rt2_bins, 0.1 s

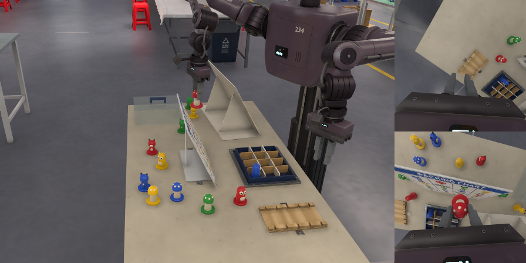R 404 -203 300, 1 -1 -100, -23 -97 1, 35. L 436 382 312, 0 0 -100, 5 -100 0, 20. Base. Camera 1274 845 840, -57 -68 -46, -78 63 3

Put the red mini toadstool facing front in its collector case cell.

0 118 144 115 128 128 132 193 128 128 128 128 128 128 208 128 128 128
